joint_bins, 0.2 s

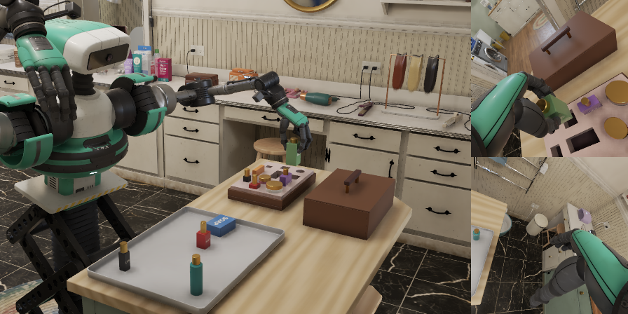R joints 134 62 -71 89 -98 111 -145, 464 -354 430, 0 0 -100, 98 -21 0, 96, tips 15 -12 123, 21 106 124, 4 106 125, -13 107 122, -28 104 102. L joints 131 99 -106 111 76 -71 24, 465 478 148, 1 0 -100, -98 -18 -1, 31, tips 15 -24 124, 23 -70 125, 6 -70 125, -10 -43 56, -22 -42 51. Torso joints 209. Base. Camera 1370 -953 691, -59 74 -32, 78 63 1

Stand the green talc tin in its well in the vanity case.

128 128 128 128 128 128 128 255 128 128 128 128 128 128 128 128 128 128 128 128 128 128 128 130 134 114 128 123 139 125 42 128 129 128 128 128 128 128 128 128 128 128 128 128 128 128 128 128 128 128
